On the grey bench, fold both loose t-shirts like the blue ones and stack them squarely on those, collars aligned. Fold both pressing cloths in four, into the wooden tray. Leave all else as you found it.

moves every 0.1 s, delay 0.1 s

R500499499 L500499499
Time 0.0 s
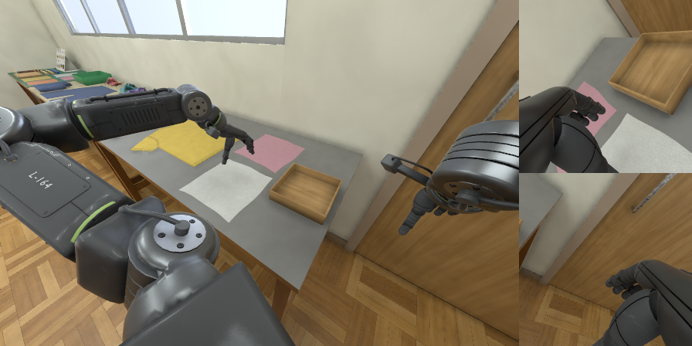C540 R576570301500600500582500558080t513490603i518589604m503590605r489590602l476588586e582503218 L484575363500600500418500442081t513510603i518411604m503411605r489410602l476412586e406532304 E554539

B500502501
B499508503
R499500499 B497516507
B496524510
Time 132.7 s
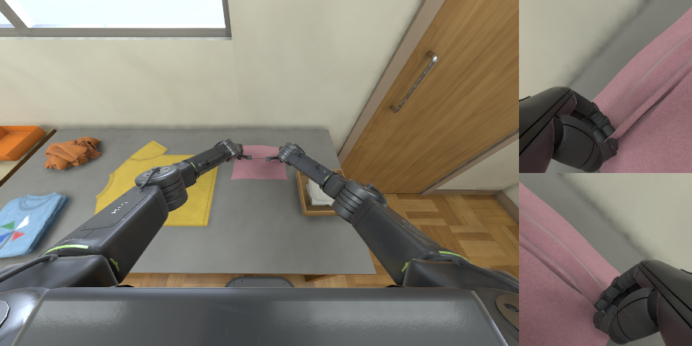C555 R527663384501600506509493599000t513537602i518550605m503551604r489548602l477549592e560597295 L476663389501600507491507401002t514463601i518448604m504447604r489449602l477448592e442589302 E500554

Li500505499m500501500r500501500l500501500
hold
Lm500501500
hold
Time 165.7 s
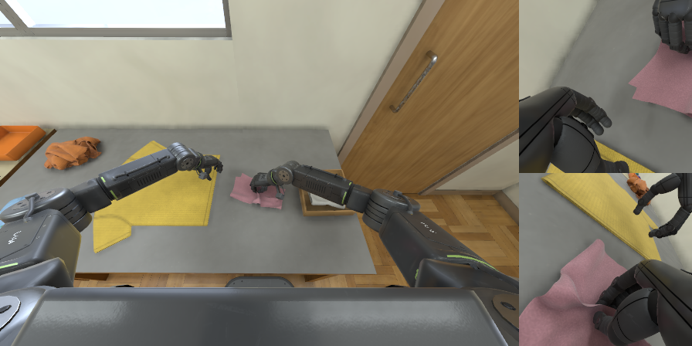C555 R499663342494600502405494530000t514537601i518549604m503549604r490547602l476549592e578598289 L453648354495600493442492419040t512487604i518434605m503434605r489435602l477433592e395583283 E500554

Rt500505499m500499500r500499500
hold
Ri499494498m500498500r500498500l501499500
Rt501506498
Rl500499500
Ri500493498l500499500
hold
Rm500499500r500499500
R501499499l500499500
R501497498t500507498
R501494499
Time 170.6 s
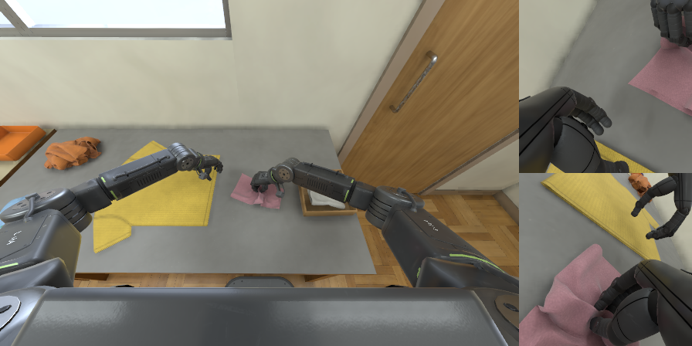C555 R500660341497600501405497531010t513529604i517551605m503551605r490551602l477552592e579596290 L453648354495600493442491419040t512487604i518434605m503434605r489435602l477433592e395583283 E500554

R501500499t500495500i500505500m500505500r500505500l500506500
Rt500497500i500502500m500502500r500502500l500503500
Rt500495500i500505500m500505500r500505500l500505500
Rt500497500i500502500m500502500r500502500l500503500
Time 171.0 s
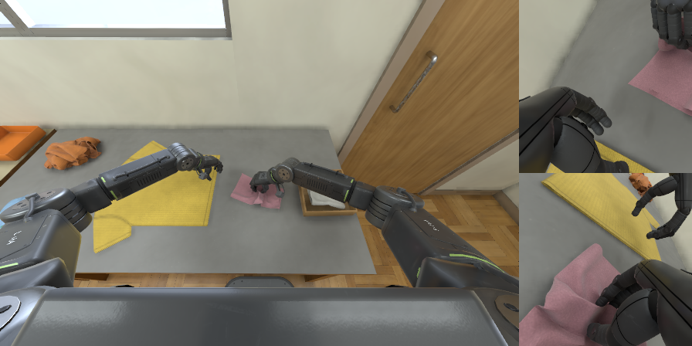C555 R500660341498600501405497531019t513524604i518555605m503555605r490556602l477557592e579596290 L453648354495600493442492419040t512487604i518434605m503434605r489435602l477433592e395583283 E500554

R500500499500500499500t500495500i500505500m500505500r500505500l500505500
Rt500497500i500502500m500502500r500502500l500502500
Rt500495500i500505500m500505500r500505500l500505500
Rt500497500i500502500m500503500r500503500l500502500
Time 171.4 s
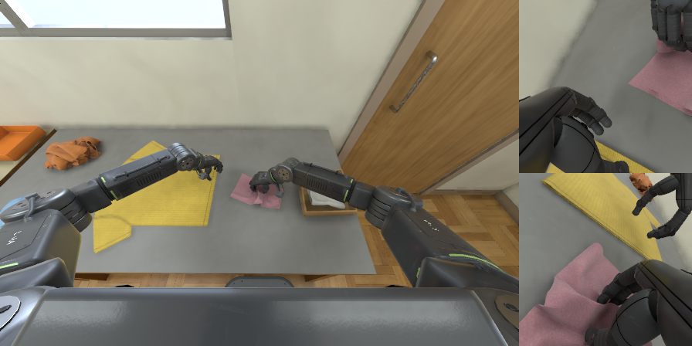C555 R500660341498600501405498531028t513519604i518560605m503560605r490560602l477562592e578596291 L453648354495600493442491419040t512487604i518434605m503434605r489435602l477433592e395583283 E500554

Rt500495500i500505500m500505500r500505500l500505500
Rt500498500i500502500m500502500r500502500l500502500
Rt500495500i500505500m500505500r500504500l500505500
Rt500498500i500502500m500502500r500502500l500502500
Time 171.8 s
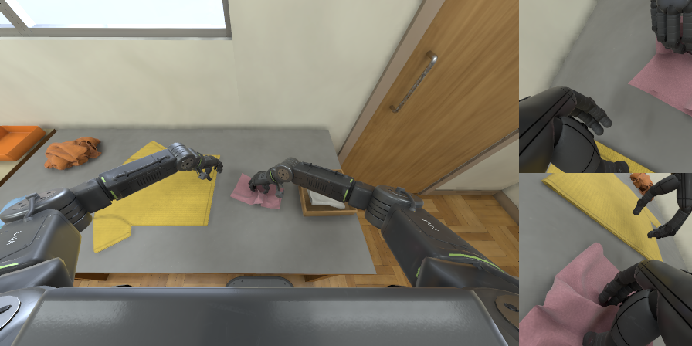C555 R500660341499600501405498531036t513515604i518564605m503564605r490564602l477566592e578596291 L453648354495600493442492419040t512487604i518434605m503434605r489435602l477433592e395583283 E500554

Rt500495500i500505500m500505500r500505500l500505500
R501500499500500499500t500498500i500502500m500502500r500502500l500502500
Rt500495500i500505500m500505500r500505500l500505500
R500500499t500498500i500502500m500502500r500502500l500501500
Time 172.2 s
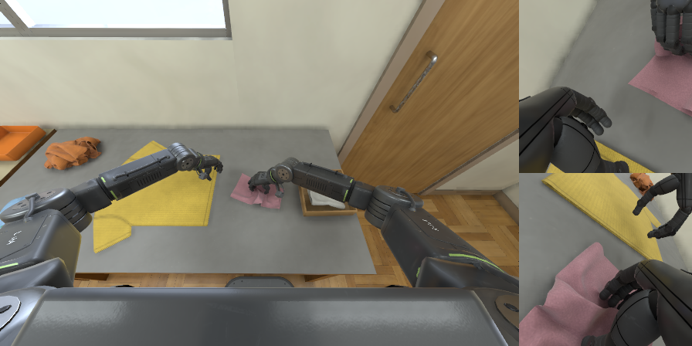C555 R500660341499600501405499531044t512511604i518568605m503568605r490568602l476571592e578596291 L453648354495600493442492419040t512487604i518434605m503434605r489435602l477433592e395583283 E500554

Rt500495500i500505500m500505500r500505500l501502500
Rt500496500l501501500
hold
Rl500502500
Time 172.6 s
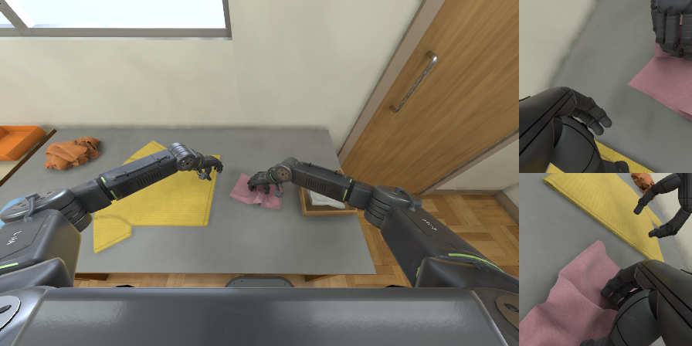C555 R500660341499600501405499531053t512507604i518572605m503572605r490573603l477574592e578595291 L453648354495600493442492419040t512487604i518434605m503434605r489435602l477433592e395583283 E500554

hold
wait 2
R500501499
R500502499t500499500i500501500m500501500r500501500l500502499
R499504499
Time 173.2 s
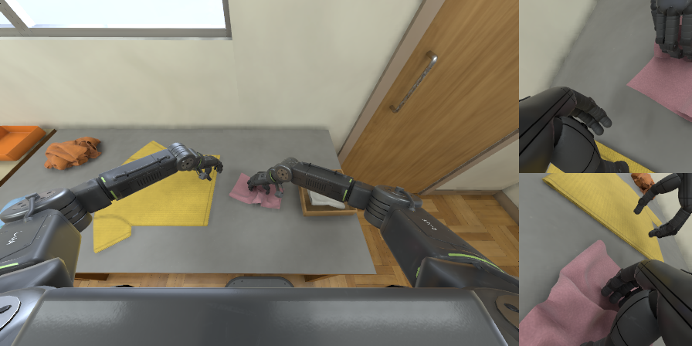C555 R500660341499600501405499531055t512505604i518573605m503573605r490574603l477574592e578596291 L453648354495600493442492419040t512487604i518434605m503434605r489435602l477433592e395583283 E500554

R499504499
R498505500
R498505500
R498505500
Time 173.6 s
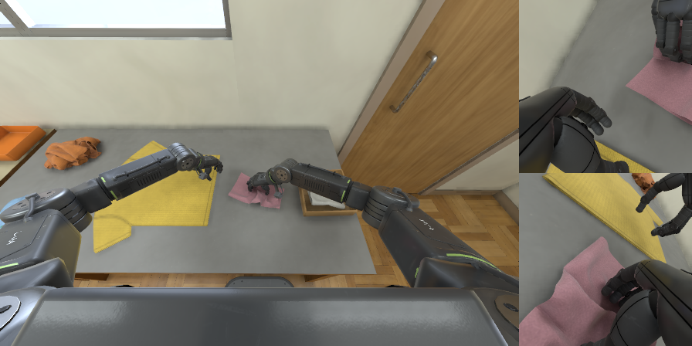C555 R499662342499600501405499531057t512505604i518574605m503574605r489574603l478573592e577596291 L453648354495600493442492419040t512487604i518434605m503434605r489435602l477433592e395583283 E500554

R499504499
hold
hold
Rt501503500i500499500m500500501r500498500l499501500
Rr500499500l499503499
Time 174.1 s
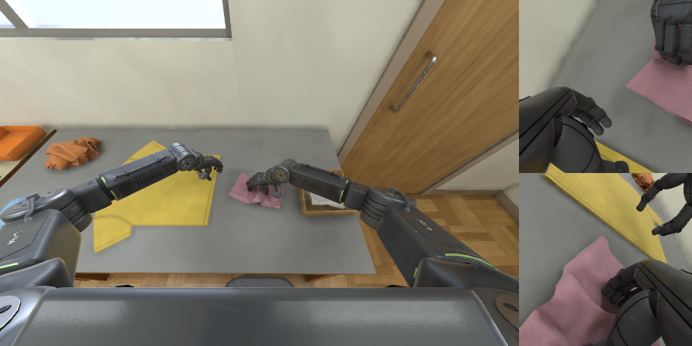C554 R499663342499600501405499531057t512503604i518573605m503572605r490573602l477573592e576597291 L453648354495600493442492419040t512487604i518434605m503434605r489435602l477433592e395583283 E500554

Rt501505501i500497500m500498501r500498500l499500499
Rt500506500r500494500l500495500
R501503499499500500500t501512500i500495500m500497500l500496499
Rt501518499i500493500m500496500
Rt501518499i500492500m500495500r500497500l499499498
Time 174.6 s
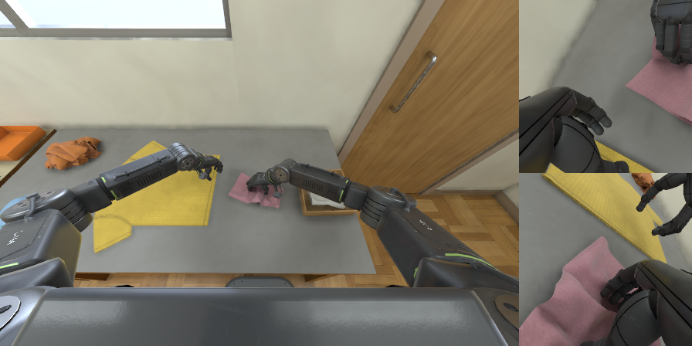C554 R499662342499600501405499531050t512508604i518570605m503571605r490568603l478568593e576597291 L453648354495600493442492419040t512487604i518434605m503434605r489435602l477433592e395583283 E500554

Rt501515499i500493500m500494500r500496500l499497499
Rt501508499i500494499m500494500r500493500l500494500
R501504498t500502500m500494500r500493500l500493500
Ri500497500m500495500r500494500
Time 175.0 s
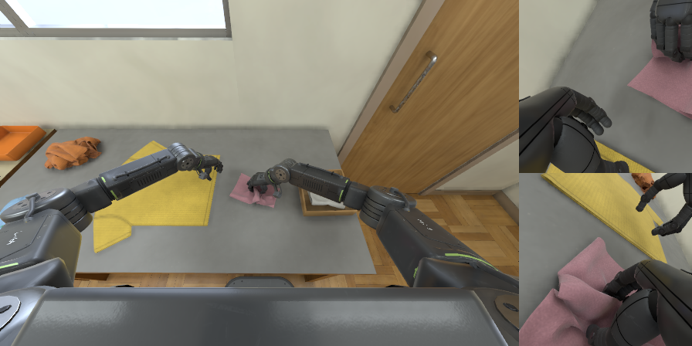C555 R499663342499600500405499531028t513523603i518562605m503565605r490563603l477564592e576597291 L453648354495600493442492419040t512487604i518434605m503434605r489435602l477433592e395583283 E500554

Rt500498501i500500501m500498501r500498500l500499500
Rt500495501i500501501r500502500l500502500
R501503498500500500500t500493501i500502500r500504500l500504500
Rt500495501i500501500m500498500r500502500l500502500
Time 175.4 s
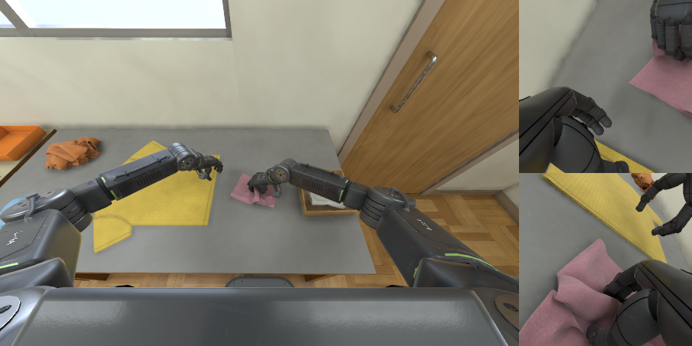C555 R498662342499600500405499531027t513522604i518560605m503562605r490561603l477563592e576597291 L453648354495600493442492419040t512487604i518434605m503434605r489435602l477433592e395583283 E500554

Rt500495501
Rt500495501l500499500
Rm500499501
Rt500494502
hold
Rt500494501
Rt500493501m501500500
hold
Rt500499500m500499500r500495500l500496500
R501504498t501506499i500497500m500498500r500494500l500494500
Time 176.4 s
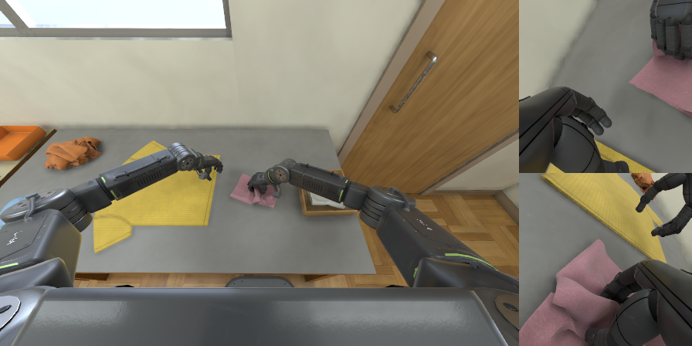C555 R498662342499600500405499531028t512520604i518561605m504560605r490561603l477563592e576597291 L453648354495600493442492419040t512487604i518434605m503434605r489435602l477433592e395583283 E500554

R501504498500500501500t501512497i500494499m500496499
Rt501514497i500493499m500496499
R501503499t501512497i500494499m500496499r500498500l500498500
R501502499500500501500t501507498i500495499m500497500r500498500l500498500
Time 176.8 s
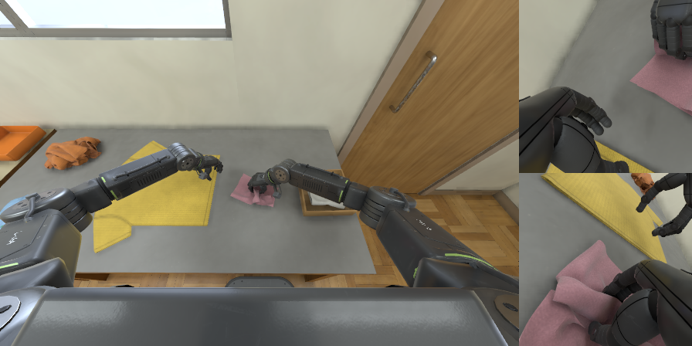C555 R498663342498600500405498531012t513531602i518556604m504556604r490555602l477557592e576597291 L453648354495600493442492419040t512487604i518434605m503434605r489435602l477433592e395583283 E500554

Rt501505499i500496499m500496500r500497500l500497500
R502501499501500501500i500496499r500497500
Rm500497500l500498500
R502501499501500501500t500503499i500497500r500498500l500498500
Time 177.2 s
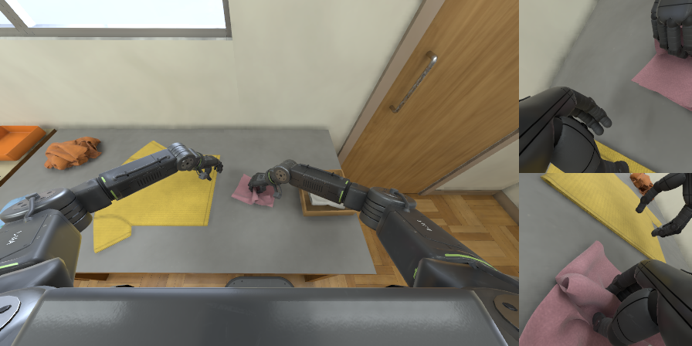C555 R498663342497600501405497531004t514536601i518552604m504553604r490552602l477554592e576597290 L453648354495600493442492419040t512487604i518434605m503434605r489435602l477433592e395583283 E500554

R501500499500500501500m500498500r500498500l500498500
R501500499500500502500t500504499i500497500m500498500l500498500
Ri500496499m500498500r500498500l500498500
Rm500498500
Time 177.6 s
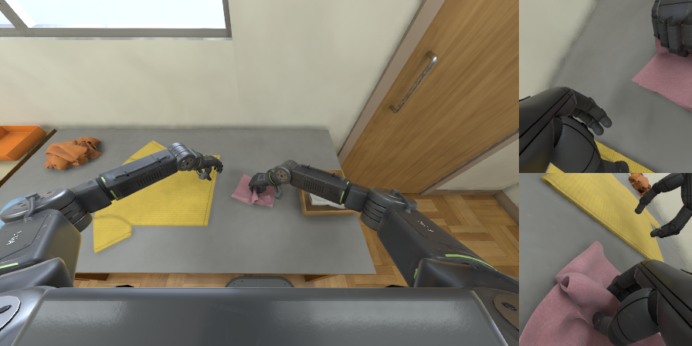C555 R498663342496600501405496531002t514536601i518551604m504551604r490550602l477552592e576597290 L453648354495600493442492419040t512487604i518434605m503434605r489435602l477433592e395583283 E500554

Rt500505499i500496499m500497500r500498500l500498500
hold
Rt500505498i499495499
Rt500506498r500498500l500499500
Ri500494498m500497499
Ri500494498
Rm500497499l500499500
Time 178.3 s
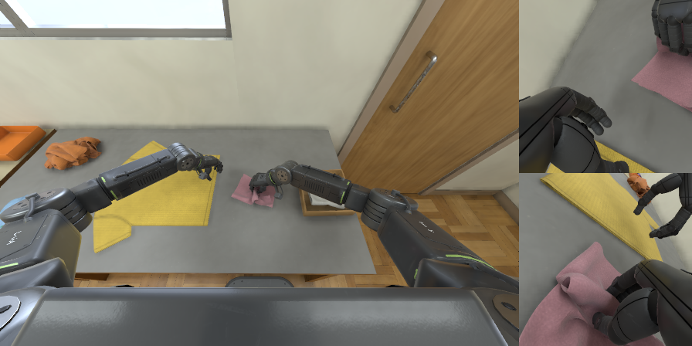C555 R498663342495600501405495531001t514536602i518550605m504550604r490547603l476549592e577597290 L453648354495600493442492419040t512487604i518434605m503434605r489435602l477433592e395583283 E500554

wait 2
R501498499
R501496499
R500493499t501506497m500497499
R500490499
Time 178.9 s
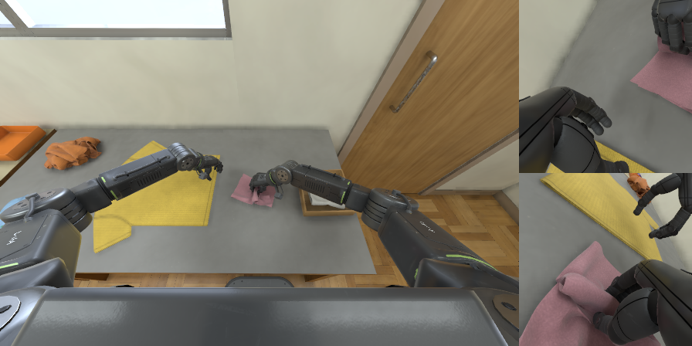C555 R498662342495600501405495531000t513537602i517549604m503549604r490546603l476548592e577597290 L453648354495600493442491419040t512487604i518434605m503434605r489435602l477433592e395583283 E500554

R500488499
R500486499t501507498
R500486499
R500485499
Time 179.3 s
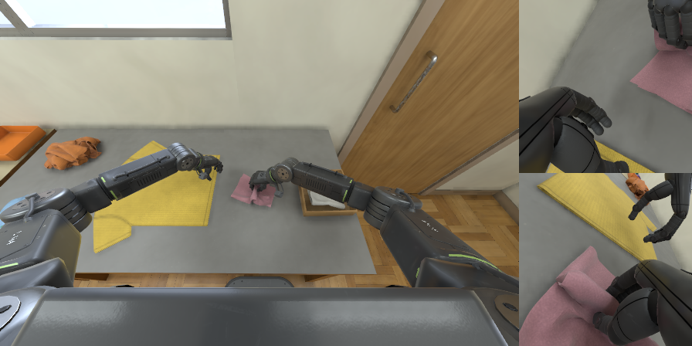C555 R498658342495600501405495531000t513537602i517549604m503549604r490546603l476548592e578596290 L453648354495600493442492419040t512487604i518434605m503434605r489435602l477433592e395583283 E500554

R500485499r500499500l501499500
R500485499i500494498
R500485499m500496499e504492505
R500485499
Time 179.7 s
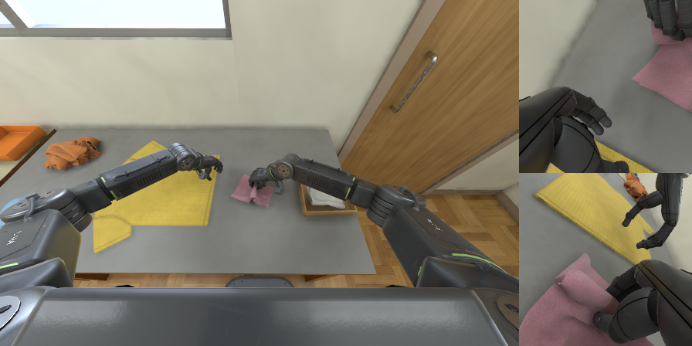C555 R498654342495600501405495531000t513537602i518550604m503549605r490546603l477547592e579595291 L453648354495600493442491419040t512487604i518434605m503434605r489435602l477433592e395583283 E500554

R500487499
R500488499t501507497r500499500
R500489499l500499500
R500491499
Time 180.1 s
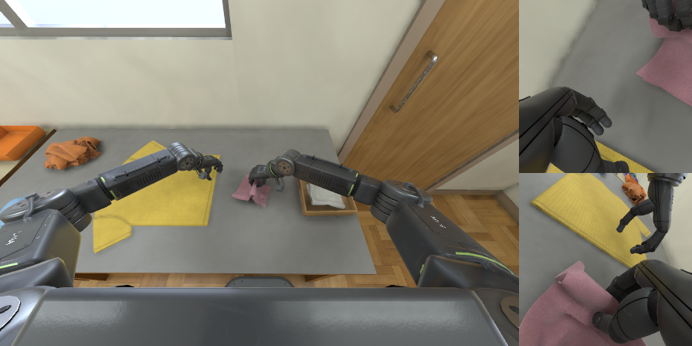C555 R498649342495600501405495531000t514537602i518549604m503549605r490545603l477547592e581592292 L453648354495600493442491419040t512487604i518434605m503434605r489435602l477433592e395583283 E500554

R500494499
hold
hold
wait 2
R501494499
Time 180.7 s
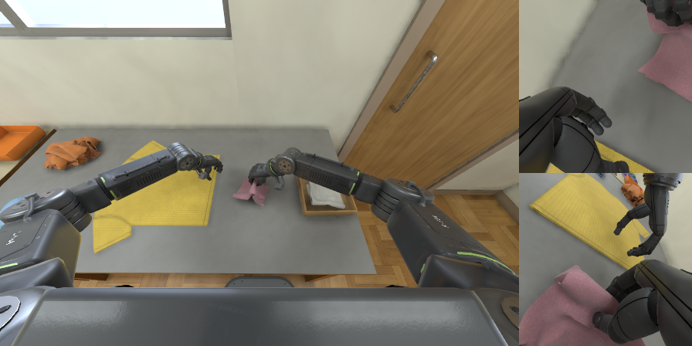C555 R498648342495600501405495531000t514537602i518549604m503549605r490545603l477546592e581591292 L453648354495600493442491419040t512487604i518434605m503434605r489435602l477433592e395583283 E500554

R501488498500501500500
R502482497500502500500
R502479496500502500500
R503477496500503500500
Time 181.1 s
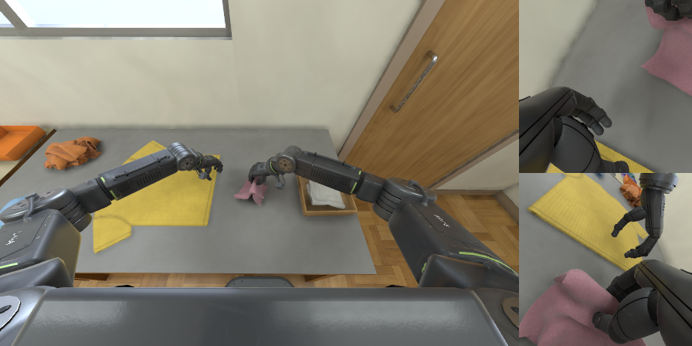C555 R498644341495600501405495532000t514537602i518549604m503549605r490545603l477546592e583590293 L453648354495600493442491419040t512487604i518434605m503434605r489435602l477433592e395583282 E500554

R503475495500503500500
R504475494500503500500
R506476493500503500500
R507480491500504500500
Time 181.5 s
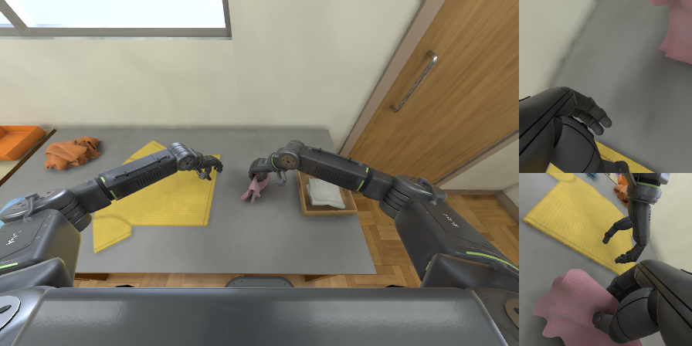C555 R499637340495600502406495535000t514537602i518549604m503549605r490545603l477546592e585588293 L453648354495600493442491419040t512487604i518434605m503434605r489435602l477433592e395583283 E500554

R508483490500505500500
R509487488500508500500
R511490486499510499500
R515492482499512499500
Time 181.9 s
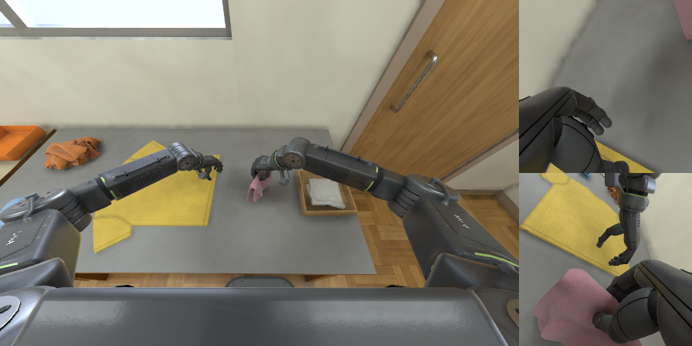C555 R501631337495600502409495542000t514537602i518549604m503549605r490545603l477546592e591586291 L453648354495600493442491419040t512487604i518434605m503434605r489435602l477433592e395583283 E500554

R518493478499513499500
R521493475499513499500
R524494472499514499500
R527494471499514499500
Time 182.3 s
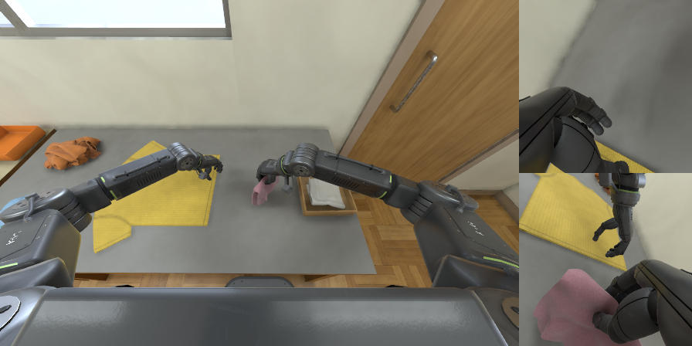C555 R507628330497600502416496555000t514537602i518549604m503549605r490545603l477546592e598586285 L453648354495600493442492419040t512487604i518434605m503434605r489435602l477433592e395583283 E500554

R529495470499514499500
R531496470499514498500
R532496472499514498500
R532497474499514498500e525490475
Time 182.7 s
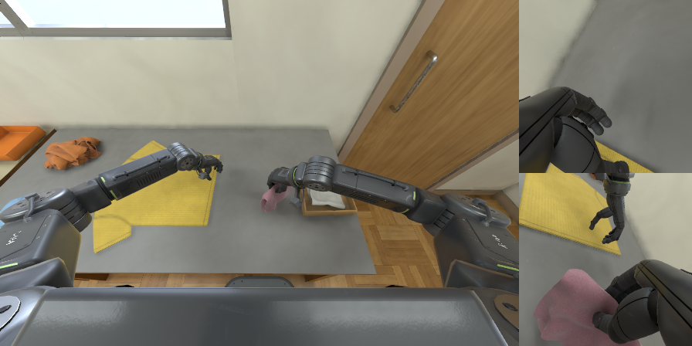C555 R517627321498600501426498568000t514537602i518549604m503549605r490545603l477546592e606585276 L453648354495600493442492419040t512487604i518434605m503434605r489435602l477433592e395583283 E500554

R532498476498515499500
R531499480498515499500
R531499483498515499500
R531500486497515498500
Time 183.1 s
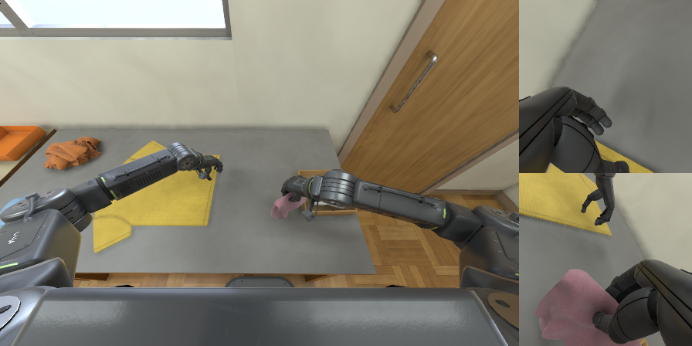C555 R526626314499600500437499578000t514537602i518549604m503549605r490545603l477546592e612583269 L453648354495600493442492419040t512487604i518434605m503434605r489435602l477433592e395583283 E500554

R531501488497515498500
R531502488497516499500
R531502489498516499500
R530502489498515499500
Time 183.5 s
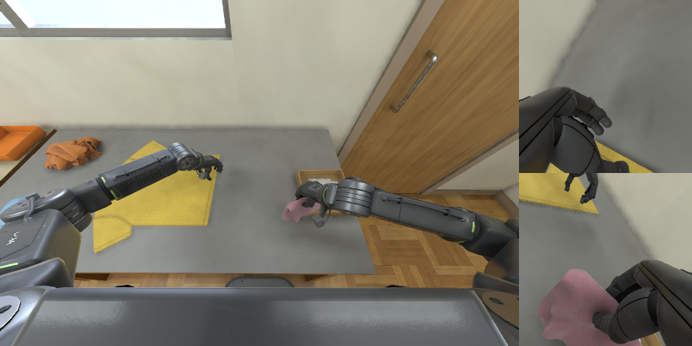C555 R538627309500600497454503589000t514537602i518549604m503549605r490545603l477546592e619577260 L453648354495600493442491419040t512487604i518434605m503434605r489435602l477433592e395583283 E500554

R530503491498514498500
R529503492497514499500
R529504493497513499500
R528504493498513499500
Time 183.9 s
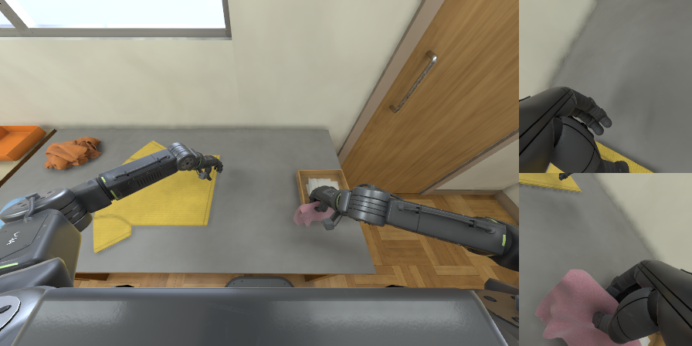C555 R546628307501600495468505594000t514537602i518549604m503549605r490545603l477546592e622573255 L453648354495600493442491419040t512487604i518434605m503434605r489435602l477433592e395583283 E500554

R527504494498512499500 L500499499
R526504495498511499500
R524504496498511499500
R522504497498510499500
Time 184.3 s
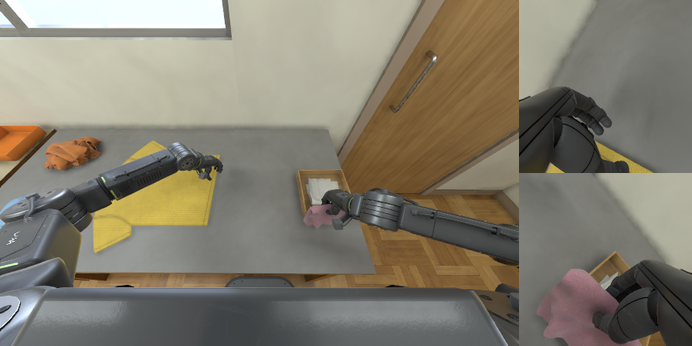C555 R555629305501600492481508598000t514537602i518549604m503549605r490545603l477546592e625567250 L453648354495600493442491419040t512487604i518434605m503434605r489435602l477433592e395583283 E500554

R521504498499509499500
R518504498499508499500
R516503498499507499500
R510502499
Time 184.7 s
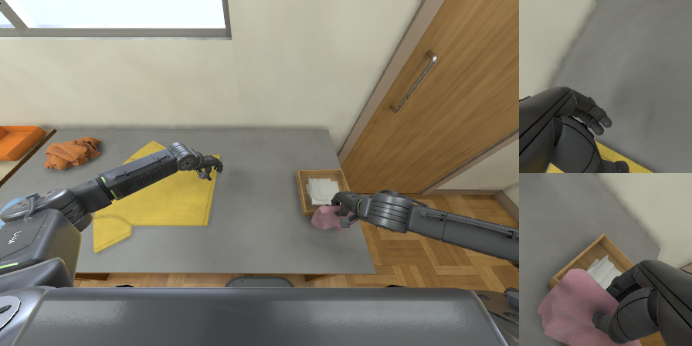C555 R563631304500600490493510599000t514537602i518549604m503549605r490545603l477546592e627563246 L453648354495600493442491419040t512487604i518434605m503434605r489435602l477433592e395583283 E500554

hold
hold
hold
R500499499
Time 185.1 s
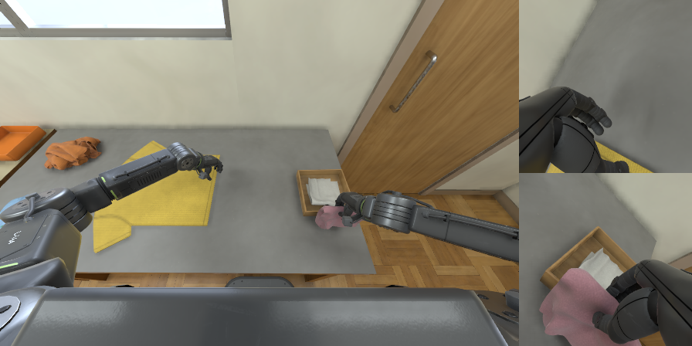C555 R565631304500599489496511599000t514537602i518549604m503549605r490545603l477546592e627562245 L453648354495600493442491419040t512487604i518434605m503434605r489435602l477433592e395583283 E500554

hold
hold
hold
hold
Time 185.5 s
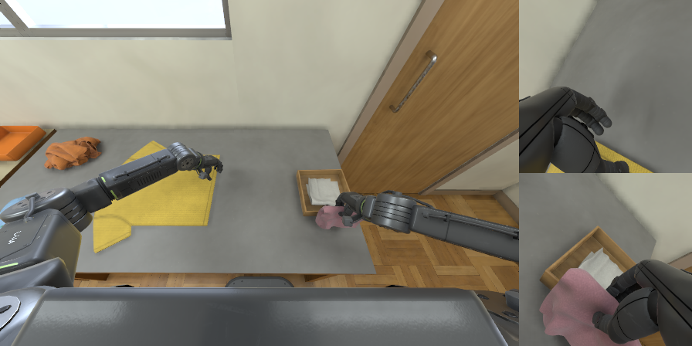C555 R565631304500599489496511599000t514537602i518549604m503549605r490545603l477546592e627562245 L453648354495600493442491419040t512487604i518434605m503434605r489435602l477433592e395583283 E500554

hold
hold
R500503500499501500500
R500506502498501500500
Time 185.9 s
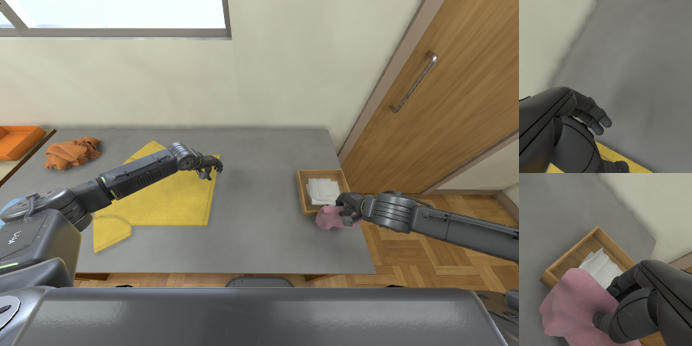C555 R565631304500599489496511599000t514537602i518549604m503549605r490545603l477546592e627562245 L453648354495600493442491419040t512487604i518434605m503434605r489435602l477433592e395583283 E500554

R500509503497502500500
R500510505496502500500
R500511506495502500500
R501511507495503500500
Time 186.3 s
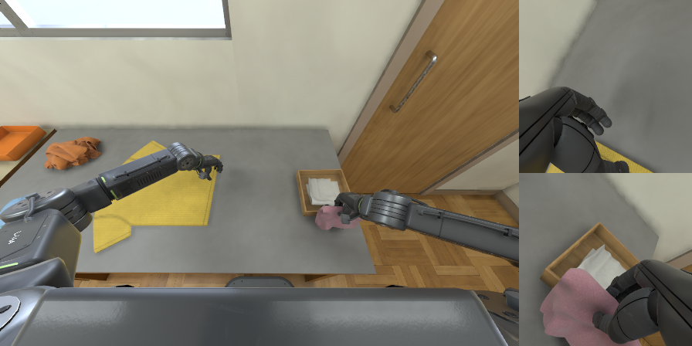C555 R565634305500599486498514599000t514537602i518549604m503549605r490545603l477546592e626564247 L453648354495600493442491419040t512487604i518434605m503434605r489435602l477433592e395583283 E500554

R501511508495503499500
R501510510495502499500
R500509512494501500500
R500508514494501500500
